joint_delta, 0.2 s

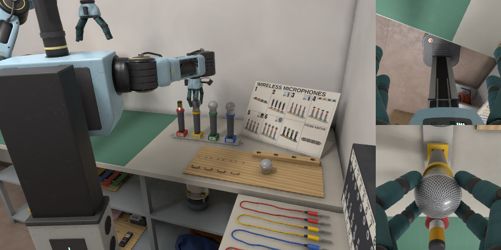R joints 85 49 -92 61 -89 83 31, 574 -386 980, -1 1 -100, -95 32 1, 32, tips 19 -24 130, 19 24 131, -19 23 130, -19 -24 130. L joints 144 0 -129 52 -28 103 -51, 482 38 1338, 0 0 -100, 0 -100 0, 112, tips 19 66 131, 19 -66 131, -19 -66 131, -19 66 131. Torso joints 769. Base. Camera -741 -406 1441, 91 5 -40, 2 -100 -6

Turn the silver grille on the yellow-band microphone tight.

R518504471507518489822485t500511497i500481494m500483494r500518494 L499498500495500503499500 T498 B500500500
